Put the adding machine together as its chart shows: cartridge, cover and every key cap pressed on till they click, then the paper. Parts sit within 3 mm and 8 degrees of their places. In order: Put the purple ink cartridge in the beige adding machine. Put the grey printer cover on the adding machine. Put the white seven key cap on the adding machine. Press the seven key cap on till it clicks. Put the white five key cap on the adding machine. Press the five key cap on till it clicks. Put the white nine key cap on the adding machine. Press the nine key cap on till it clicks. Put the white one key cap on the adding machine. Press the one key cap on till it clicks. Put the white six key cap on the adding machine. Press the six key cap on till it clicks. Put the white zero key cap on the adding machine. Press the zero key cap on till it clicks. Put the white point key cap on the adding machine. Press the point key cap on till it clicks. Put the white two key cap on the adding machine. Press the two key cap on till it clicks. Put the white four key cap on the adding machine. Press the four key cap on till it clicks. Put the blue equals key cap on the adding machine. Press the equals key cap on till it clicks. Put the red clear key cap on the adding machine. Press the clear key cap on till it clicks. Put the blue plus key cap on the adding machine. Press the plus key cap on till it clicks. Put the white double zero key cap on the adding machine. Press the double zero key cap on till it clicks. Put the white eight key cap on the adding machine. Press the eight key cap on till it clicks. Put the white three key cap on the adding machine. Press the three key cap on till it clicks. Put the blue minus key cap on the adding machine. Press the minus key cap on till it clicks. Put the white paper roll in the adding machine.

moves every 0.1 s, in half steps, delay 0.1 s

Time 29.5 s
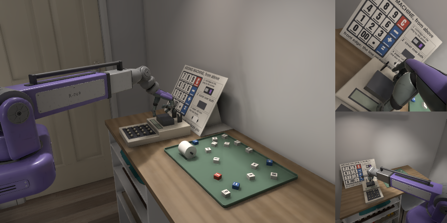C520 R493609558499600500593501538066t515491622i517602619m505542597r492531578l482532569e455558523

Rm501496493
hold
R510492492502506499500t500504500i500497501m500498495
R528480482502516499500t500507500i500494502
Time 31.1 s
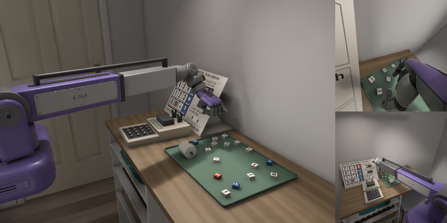C520 R554606524508599509571501429017t517522605i517573605m506536587r492531579l482532571e511556520

R590526448502550495500t500502499i500499500m500500501r500500499l500501500
R558552465501532496500m500500501
R529574481499518498500
R510584492t500499500l500500501
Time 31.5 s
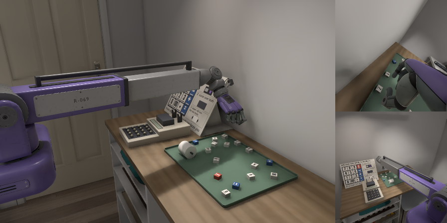C520 R571614515514599507545500411013t517525604i517570605m506536587r492531578l482533570e528565520

R501578497
R497558499
R497530499
R499512498
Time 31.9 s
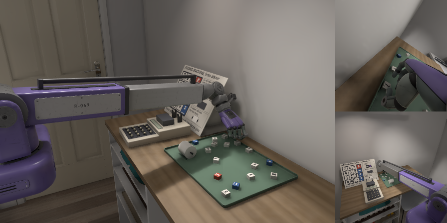C520 R572629514514599507544500410014t517524604i517571605m506536587r492531578l481532570e528577520

R499500498
hold
hold
hold
R499508498t501501500i500499500
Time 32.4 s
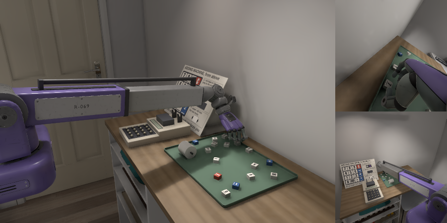C520 R572630514514599507544500410014t517524604i517571605m506536587r492531578l481532570e528577520

R500518500502498499500t501505500i501496500
R500516500i500496500
Ri500496500
Rt500502500i500496500
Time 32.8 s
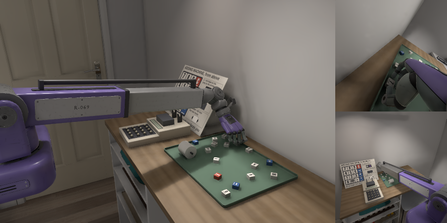C520 R572633515514599507545500411007t518529604i518567605m506536587r492531578l481532570e528579520

Rt500502500i501495499
Rt500502500i501495499
Rt500503500i501495499
Rt500499500i500499500
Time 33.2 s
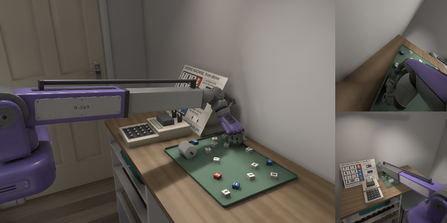C520 R572633515514599507545500411003t518531604i519562605m506536587r492531578l481532570e528579520

Rt500502499i500498499m500500498r500500498l501500499
Rt500504498i500496498m500498496r500499496l502499496
Rm500498496
R499490498t500505498i501495498m500498496r500499496l502499496
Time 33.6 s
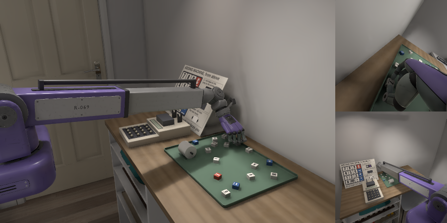C520 R572633515514599507545500411001t518532604i518561604m506535584r492530575l483532567e528579520

R499482498t500504498m500498496r500499496l501499496
R499474498t500505498i501494498m500499496r500499496l501499496
R497464499500498500500i501494497m500499496r500499496l501499496
R492442501500494500500m501499496r500499496l501500496
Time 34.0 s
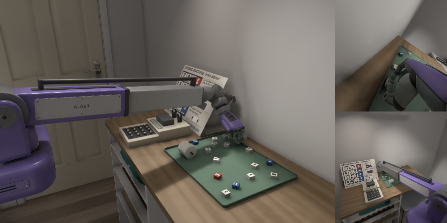C520 R572627515514599507546500411000t518532604i518562605m506533578r492529571l484530561e528575520

R480418505500484500500m501499496r500499496
R458406514499464498500m500499496r500499496l500500498
R435404525501446497500m500499496r500499496l500500498
R419418530502434499500
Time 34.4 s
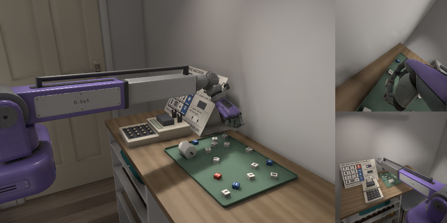C520 R561608519512599511569500428000t518532605i518562605m507531573r492528566l483530558e516560517

R416440532502428499500m500500497r500500497l500501499
R414466534502426499500
R413484535502426499500
R414496534502426499500m500501499r500501498
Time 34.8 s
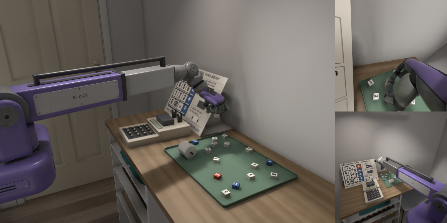C520 R546602526506599515594500466000t518532605i518562605m507532571r492528565l483531557e496553508

R415498536504426499500
R415498536504426501500
R414498534503426501500
R414500534503426501500
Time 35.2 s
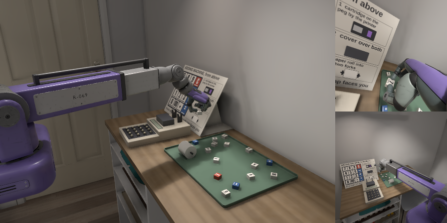C520 R525602535497599516597499525000t518533605i518562605m507532570r492529564l483531557e483553500

R415500536503426503500
R417500535503426503500
R418498537503426503500
R416498538503426503500
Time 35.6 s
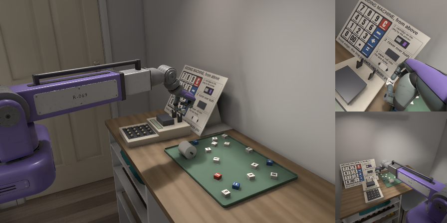C520 R507602542488598513571499571000t518533605i518562605m507532570r492529564l483531557e477553497

R416498538503426503500
R414500538501426504500
R416502538502426506500
R416516538502426506500
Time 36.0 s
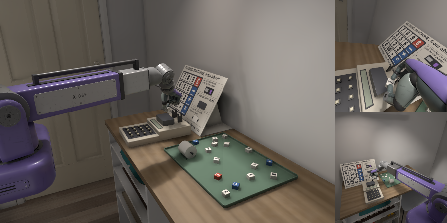C520 R491602549483598506532500595000t518533605i518562605m507532570r492529564l483531557e476553502

R414532538501426504500
R414558538499426504500
R419574535499430504500
R436570529499444504500
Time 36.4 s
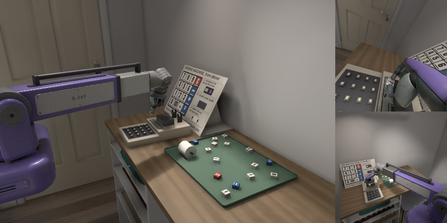C520 R474613557481598496480500598000t518532605i518562605m507532570r492529564l483531557e475562514

R456550520501462504500
R475528509501478502500
hold
hold
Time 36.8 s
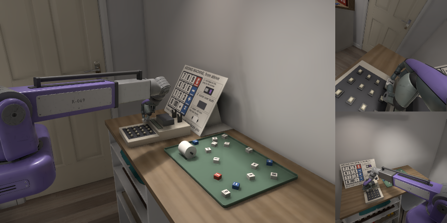C520 R468620560482598493462500593000t518532605i518562605m507532570r492529564l483531557e474568520

hold
R501506497499504503500
R499512496
R499514496
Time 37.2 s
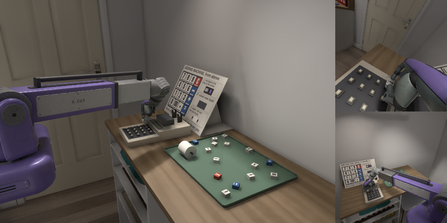C520 R468621560480598492464500593000t518532605i518562605m507532570r492529564l483531557e474569520

R499512498
R501508497
R502504499
R502504499
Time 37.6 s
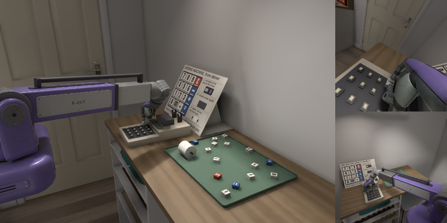C520 R468624560480598492464500593000t518532605i518562605m507532570r492529564l483531557e475571520

R501504497
R501502497
Rt500505496i501495498
R499500498
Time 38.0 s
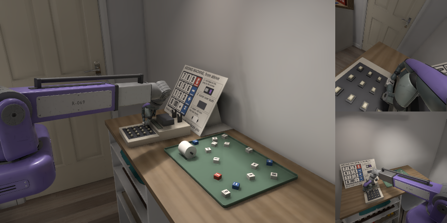C520 R468624560480598492464500593000t518532605i519562605m507532570r492529564l483531557e475572520

hold
hold
R499498498t500502499i500497499
Rt500500501i500499500r500500499
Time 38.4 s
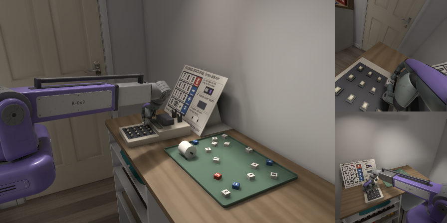C520 R468624560480598492464500593000t518533604i519562605m507533570r492529564l483531557e475572520

R499496498t500499500i500501500r500500499
R499494498t500499500r499500500
R499492498t500498499i500502500r499500500
R501488496499500498500t500497500i500504500m500501505r500500503l500499504
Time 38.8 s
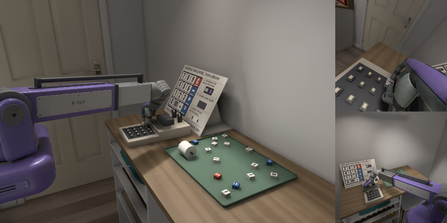C520 R468623560480598492464500593002t518531604i519564605m507533570r492529565l483531557e475571520

R503486490492500496500t500494501i499506500m500502509l500500505
R507488483485498495500t499493500i499507500m500502509r500502509l500500506
R508492480480496492500t499495500i499505500m499502508l500500507
R507498478480496492500m499502507r499501504l500501508
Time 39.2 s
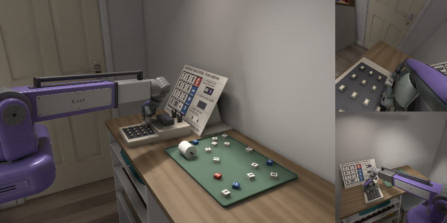C520 R469622557484597483463510592013t518524604i518571605m507535580r492530573l482531563e474568522

R505516485488496496500m499502506r499501505l500502507
R502530493m500501504r499501503l500501502
R499524498r500501503l500501503
R501520497
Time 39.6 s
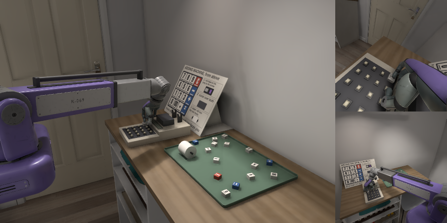C520 R470624556487597479462514591013t517524604i518569602m506536586r491531577l483532568e474569523

Ri499503505l499501504
Rl499501503
Ri498505507
R502504493i498507507
R504486492i498508508l500501501
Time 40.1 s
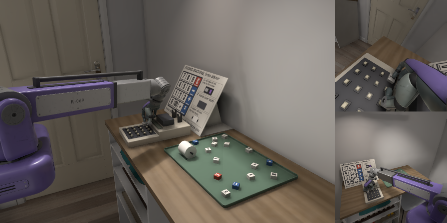C520 R470624556486597479461514591013t517524604i518568603m506536586r492532579l482532571e475569523

R502472493i498508507
R501466496i498506504
R505452496500502500500i500499499
R513430494502506499500i501496496l501500499
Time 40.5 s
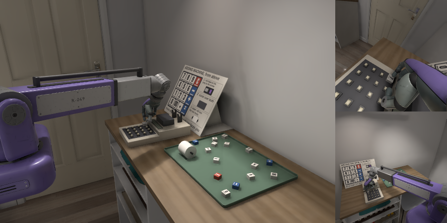C520 R470618555486597478462515591017t517524604i516576610m506536586r492532579l482533572e475563523

R538412487503516497500
R572404477504530494500
R601408469506540494500
R618420463507546491500
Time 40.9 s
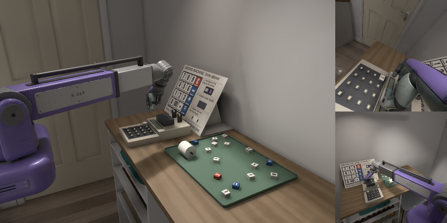C520 R481601552486598483476514596015t517524604i517572606m506536586r492532579l482533571e482547515

R622444462507548489500
R624468461506550487500
R625486463505550485500
R625496463504552486500
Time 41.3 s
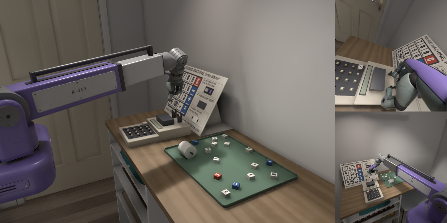C520 R506591545489599492511509599015t517524604i517572606m506536586r492532579l482533571e494540505

R623498464501550485500
R625500463501550485500
R625502463500550483500
R623506464499550484500
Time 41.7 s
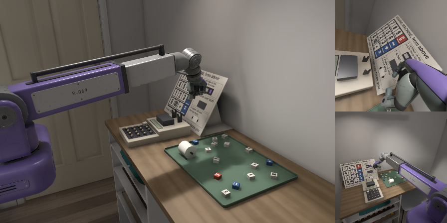C520 R532591539495600496546506589015t517524604i517572606m506536586r492532579l482533571e506541500

R618518467499550484500
R613538467497548486500
R588564473496536489500
R555584483497522491500
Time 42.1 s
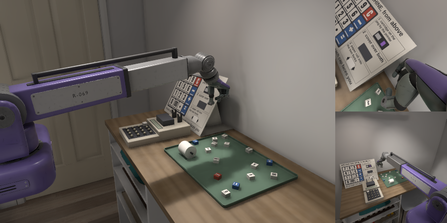C520 R557596532503600495573502568015t517524604i517572606m506536586r492532579l482533571e517548500

R523596492498510494500
R505602496
R499598498
R499588498
